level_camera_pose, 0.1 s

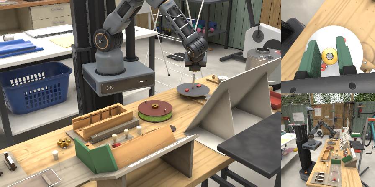R 246 490 1380, 10 71 70, 99 -1 -12, 27. Base. Camera 630, -1 41 91, 100 2 0
R562622595510571570599499488027 B500500500

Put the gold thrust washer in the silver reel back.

R561624595510571570599499488000
